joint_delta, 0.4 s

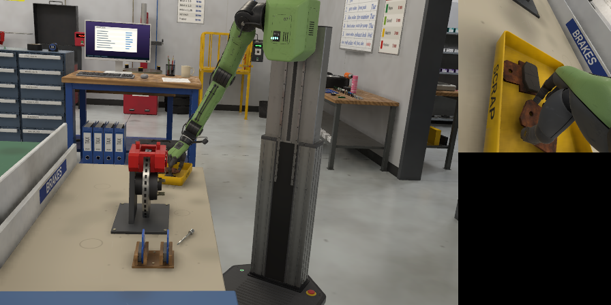R joints -31 30 47 17 28, 113 -484 23, -2 -18 -98, 99 -13 0, 31, tips 15 15 124, 15 76 125, 6 45 63, -10 43 55. Torso joints 937. Base. Camera 1859 726 679, -85 -45 -25, -48 87 6

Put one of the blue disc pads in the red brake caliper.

R426543616457572513t500492500i500510500m500500506r500497506
